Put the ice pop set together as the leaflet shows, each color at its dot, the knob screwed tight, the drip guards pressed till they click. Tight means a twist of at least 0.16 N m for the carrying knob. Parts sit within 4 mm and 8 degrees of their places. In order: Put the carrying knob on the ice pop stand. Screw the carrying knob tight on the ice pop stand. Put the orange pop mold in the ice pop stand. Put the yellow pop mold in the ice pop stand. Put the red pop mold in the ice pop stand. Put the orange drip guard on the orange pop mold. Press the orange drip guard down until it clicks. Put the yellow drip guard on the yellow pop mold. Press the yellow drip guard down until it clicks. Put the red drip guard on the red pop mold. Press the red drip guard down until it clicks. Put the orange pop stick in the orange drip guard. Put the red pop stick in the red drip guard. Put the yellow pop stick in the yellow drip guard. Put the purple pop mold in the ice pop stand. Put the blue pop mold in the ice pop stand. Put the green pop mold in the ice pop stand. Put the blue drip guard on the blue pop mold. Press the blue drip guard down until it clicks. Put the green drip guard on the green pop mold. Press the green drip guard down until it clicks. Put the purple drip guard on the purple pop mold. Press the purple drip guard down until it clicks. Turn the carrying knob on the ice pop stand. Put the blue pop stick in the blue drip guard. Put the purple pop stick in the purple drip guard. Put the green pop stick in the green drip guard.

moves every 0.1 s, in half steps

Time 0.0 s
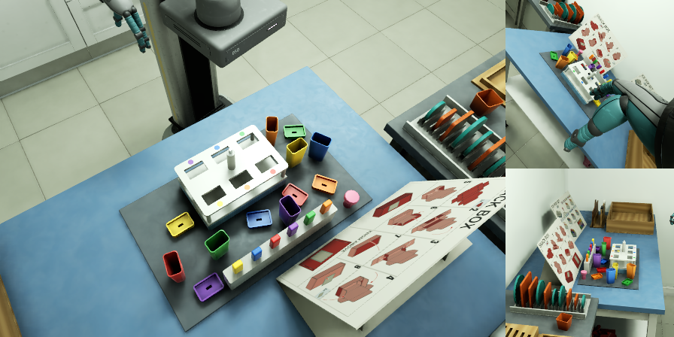C560 R439627406500600500571500429081t513490603i518589604m503590605e458570489

R501500498
B501496498
B504486492
B507471484
B510458476
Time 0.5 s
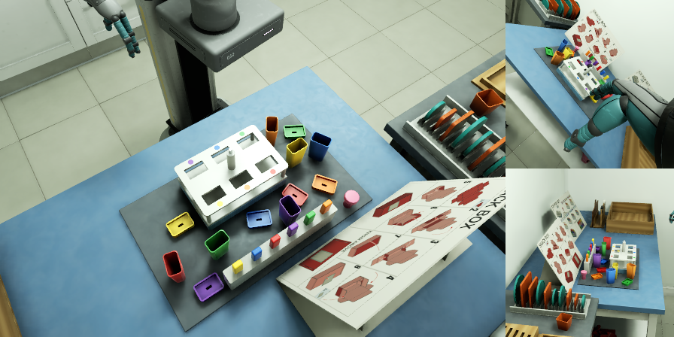C560 R432627400500600500568500427081t513490603i518589604m503590605e454570484

B512448471
B513443468
B513441467
B512444468
B511450472
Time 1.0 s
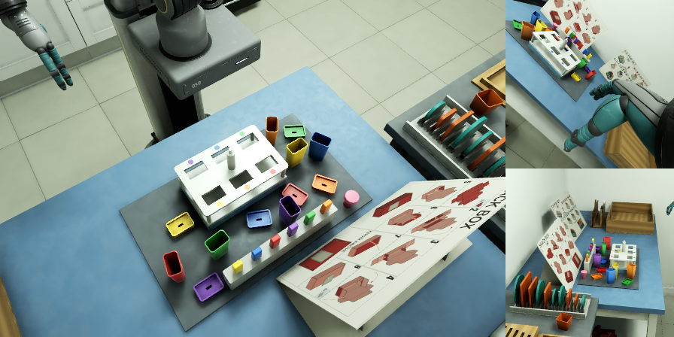C560 R404627378500600500559500420081t513490603i518589604m503590605e436570460

B509460478
B507473485
B503488493
hold
hold
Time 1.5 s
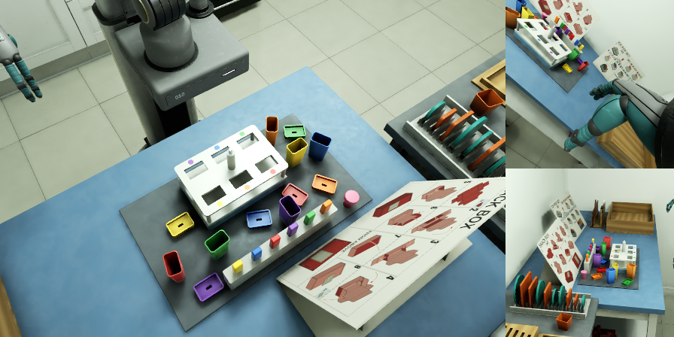C560 R395627373500600500556500417081t513490603i518589604m503590605e428570451

hold
hold
hold
hold
R510502480t500504501i500496501m500496500
R521506461t500510501i500490501m500490500
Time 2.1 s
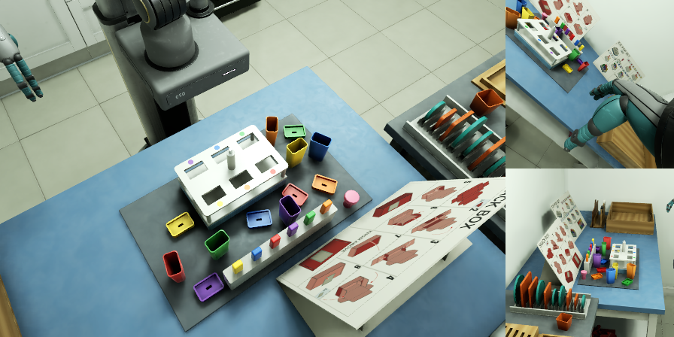C560 R395627373500600500556500417081t513490603i518588605m503589605e428570451

R541510428500498500500t500511501i500488501m500488500
R559514404500496500500t500513500i500488500m500488500
R578516384500492500500t500511500i500489500m500488500
R594518376500490500500t500506500i500497500m500498500
R609518377499488502500t501524497i500484499m500491499
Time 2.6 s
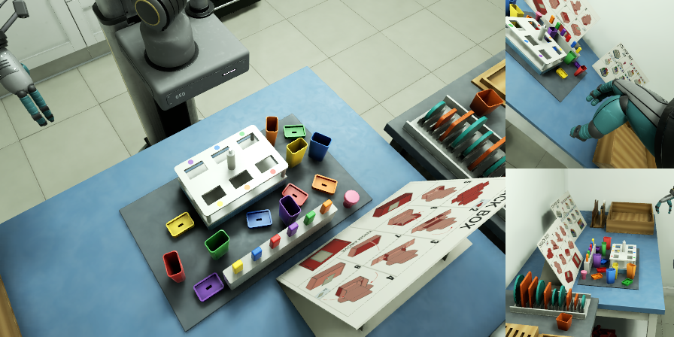C560 R406630355501600500559500420052t513507605i518571606m503572605e424571442

R620520382499486502500t500503500i500497500m500496500
R628520391497486500500t501518497i500488498m500492499
R635520398498486499500t500492501i500505500m500500501e491518421
R641518408498486499500m500501500
R647518415500486500500
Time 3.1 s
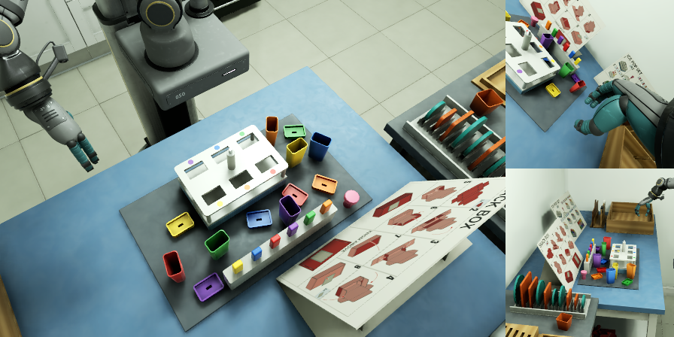C560 R431634333500600501567500426039t513515604i518566605m503568605e419575427

R652520426499486502500
R655520435497486500500
R659520446498486499500
R661522455498486499500
R663522464498486499500e552520429
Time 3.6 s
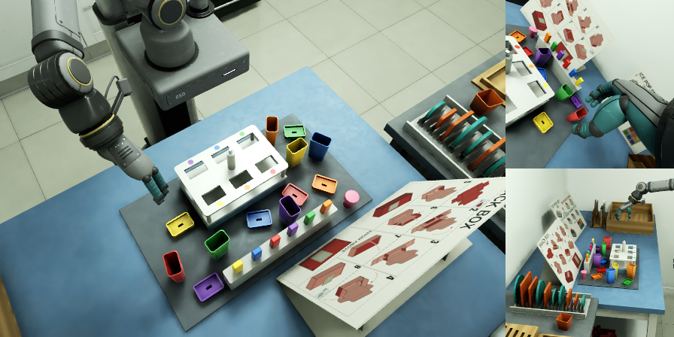C560 R462638320500600501574500433046t513510605i518569605m503569605e424580411

R665524473498486499500
R666524484498486499500
R668524492500486500500
R668526502500486500500
R666528508499486502500
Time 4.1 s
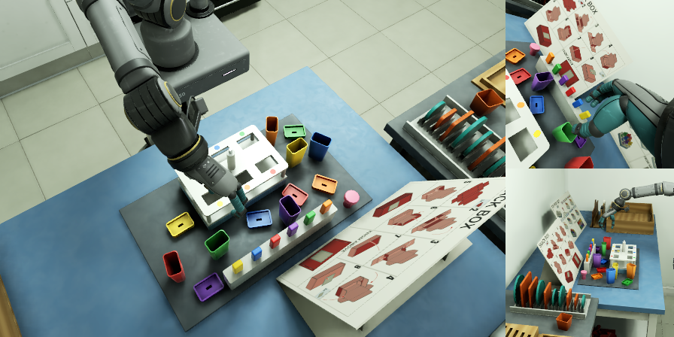C560 R495643317500600501580501440046t513510605i518569605m503569605e436585398

R664530517498486499500e566538452
R663532526498486499500e563546452
R659536533498486499500e562552454
R656540541498486499500e570552460
R653544549498486499500e575554466
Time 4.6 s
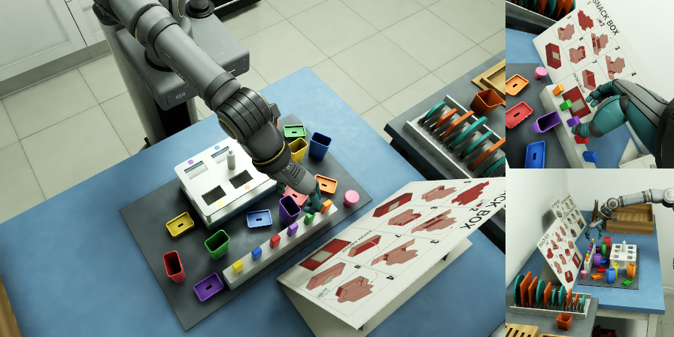C560 R527650321500600500586500448046t513510605i518569605m503569605e450593389

R648550555500486500500e579556474
R643560559500486500500e580562479
R632570560500488500500e581558488
R611580555e569558491
R587584547498496499500e556552494
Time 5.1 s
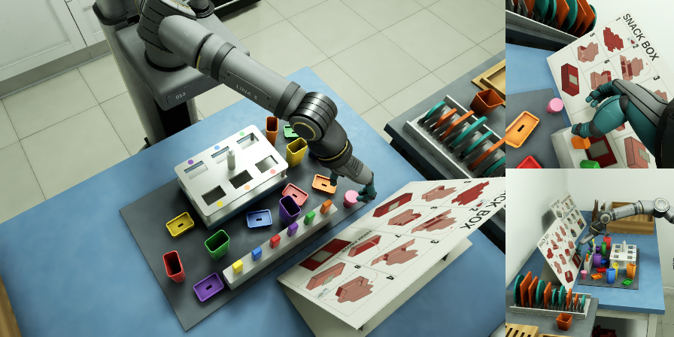C560 R555662333499600500590501456046t513510605i518569605m503569605e466605384

R558578533e538544496
R533564519e524532498
R513542510e511518498
Re506508499
hold
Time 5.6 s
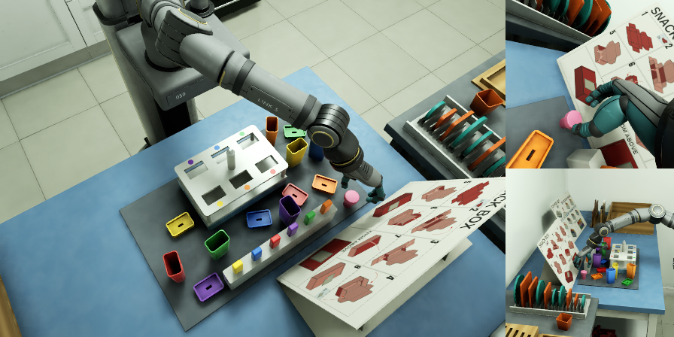C560 R563674337500600500590500457046t513510605i518569605m503569605e471611384

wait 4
R498498499
hold
hold
R494504501
R490512503
R490524503
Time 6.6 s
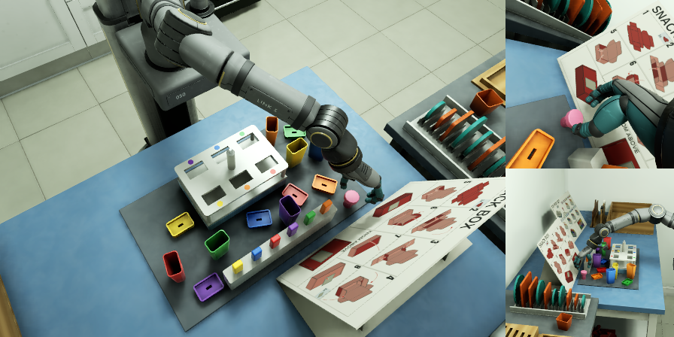C560 R562675337500600500590500457046t513510605i518569605m503569605e471611384

R493532502501498498500
R499532502
R499526502
R500518500
R500512500
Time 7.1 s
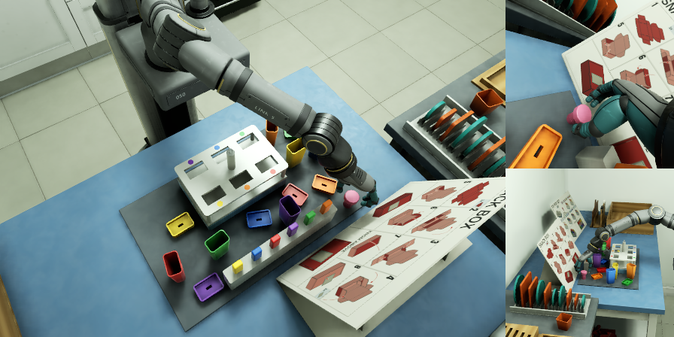C560 R562681338500600500590500457046t513510605i518569605m503569605e470613383

hold
R498502499
hold
Rt500506500i500495500m500495500
hold
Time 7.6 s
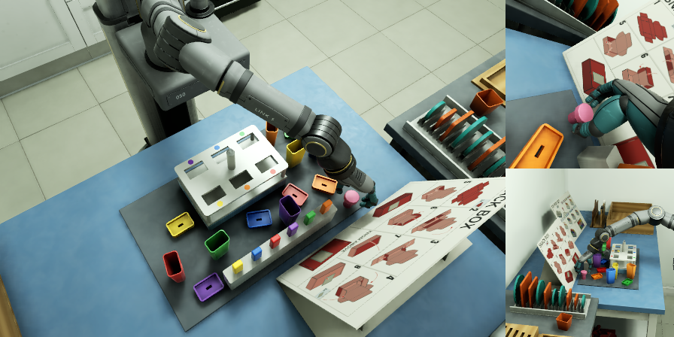C560 R562682337500600500590500457042t513512605i518567605m503567605e471614383

Ri500495500m500495500
Rt500505500i500495500m500495500
Rt500504500i500495500m500495500
Rt500505500i500495500m500495500
Rt500505500i500495500m500495500
Rt500500499i500499500m500498500
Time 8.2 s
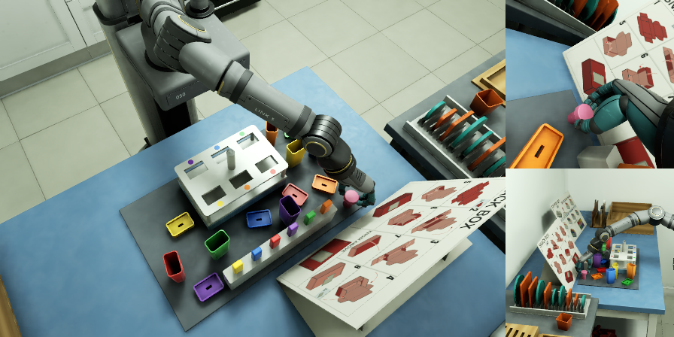C560 R562681337500600500590500457029t513518605i518560606m503559605e471614383

Rt500511497i500494498m500498499
Rt501521494i499488497m500495498
Rt502529490i499483494m500492497
Rt503527491
Ri500482494m501490497
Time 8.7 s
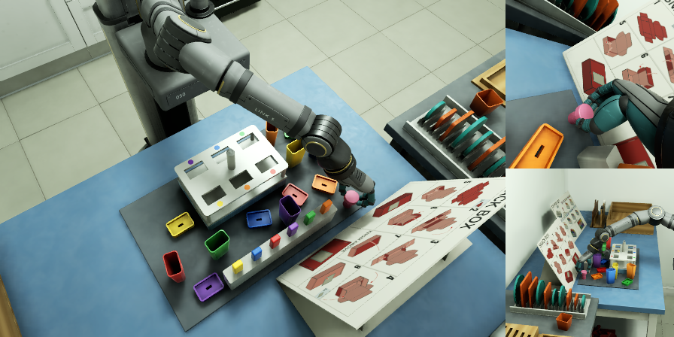C560 R562682337500600500590500457026t513521604i517559605m503559605e471614383

hold
hold
hold
R494474501500498500500t503523492i498485496m500492497
R486446502500492500500t502519495i498488497m500493498
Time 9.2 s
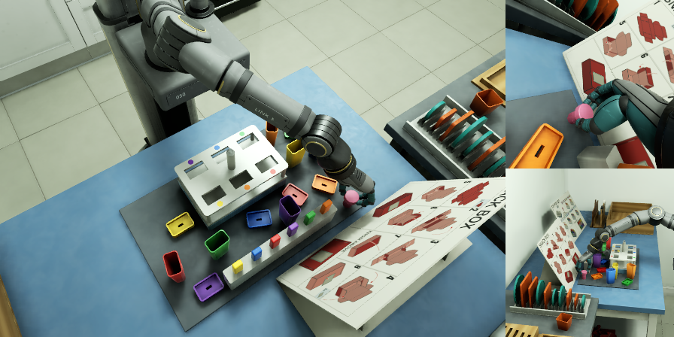C560 R562681338500600500591500458025t513521604i519558605m504559605e470614383

R460416507500476500500
R432402512500456500500
R404400516500438500500t502520494i499486497
R386408520500428500500t503523492i499485495m500492497
R375416522500424500500t503526491i499483495m500491497
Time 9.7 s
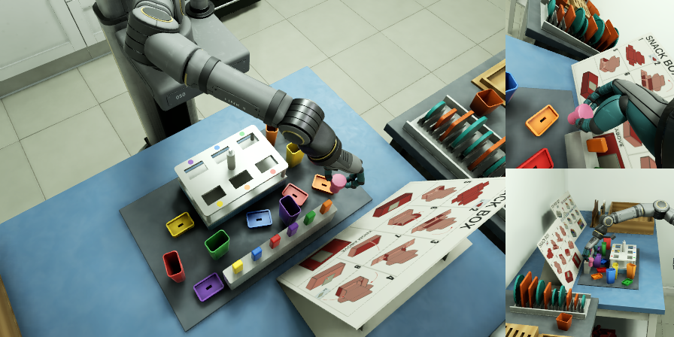C560 R549664340500600500599500485026t513520605i518559606m503559605e455609381

R372420522500422500500t503527490i499482494
R369422522500420500500
R368422524501420498500
R368424524503420500500
R368426524502420501500
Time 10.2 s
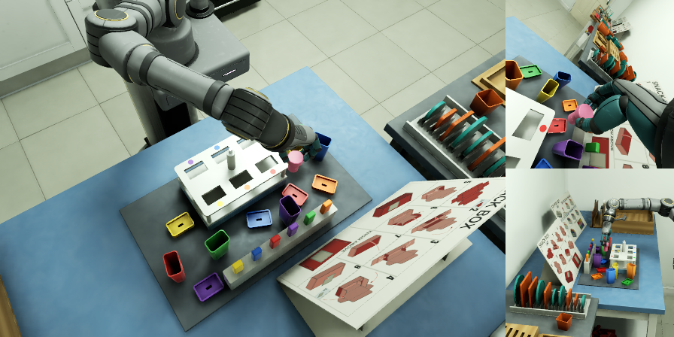C560 R523648344500600499593500538025t513521604i518558605m503559605e439610381

R369426522502420501500
R371432524502422501500e476482512
R380452521502432501500e474476515
R394476519502446501500e469482515
R423508513502462501500e470488513
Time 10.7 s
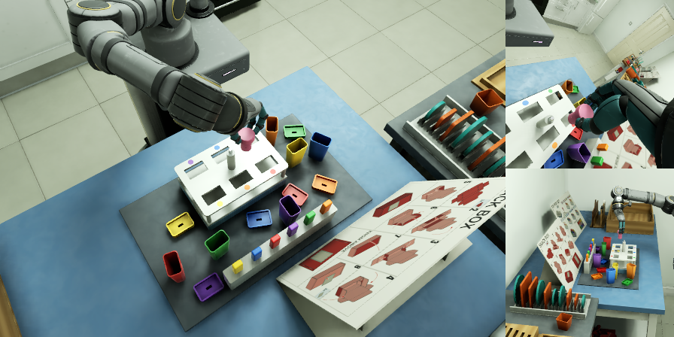C560 R498637349501600499564500577025t513521604i518558605m503559605e433606383

R451528509502478501500e478492509
R478530503t502523492i499484495e488494506
Rt502518495i499487497m501493498
hold
hold
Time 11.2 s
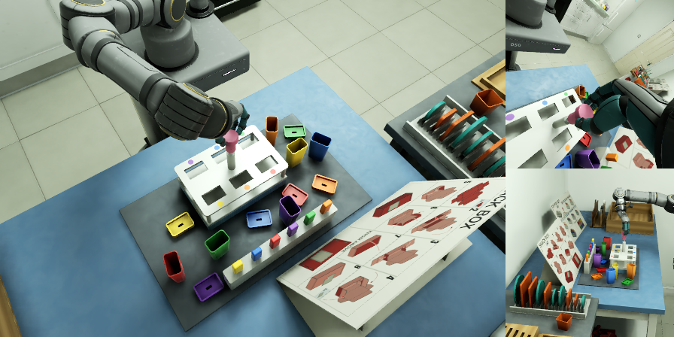C560 R492641350500600500556500583026t513520605i517559606m503559605e430605385

Ri500487496
hold
Rt501520494
hold
hold
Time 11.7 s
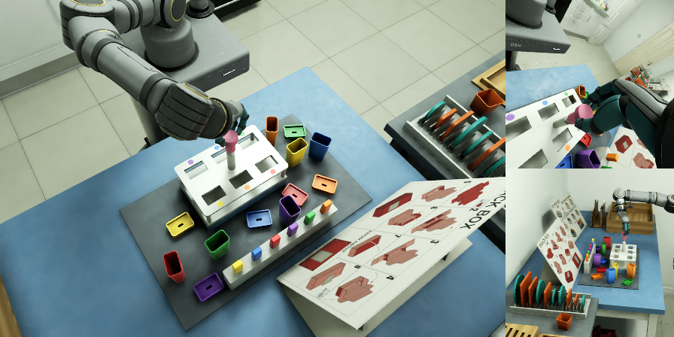C560 R492641350500600500556500583026t513520605i518558605m503558605e430605385

R502500501
hold
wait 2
R500500500
R500504500
R498510499
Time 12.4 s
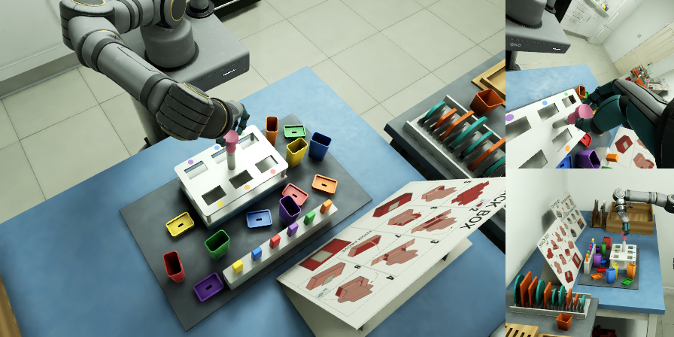C560 R493641350500600500556500583026t513520605i518558605m503558605e430605385

R498514499502498501500
R498514499
R500514500
R500514500
R500514500
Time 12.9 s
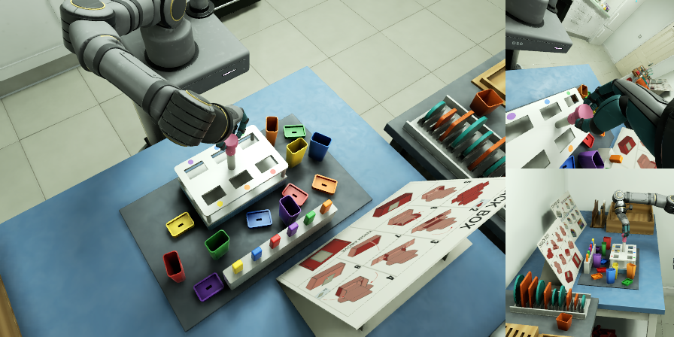C560 R492644350500600501555499583026t513520605i518558605m503558605e429607384

R500512500
R500500500t502524493i499486496m501492497
Rt503525492i499485496
R501498498
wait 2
R500500500
Rt502521494i499487496m500494498
Rt502523493i499486496m500493498
R501502498498508499500m500493497
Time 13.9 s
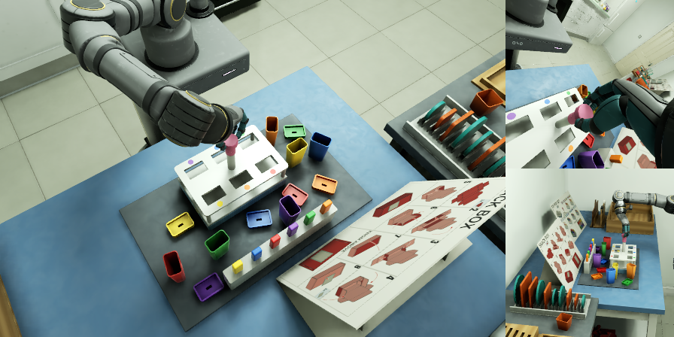C560 R492644350500600501555499583026t513520605i519558605m504558605e429607384

R501502498498544499500
R501502498498586499500t502525492i498485495m500492497
R501502498500618500500t503528490i498483494m500491497
R503502500500634500500t503531488i498481493m500490496
R503500500500638500500t503532487i499480492m501490496
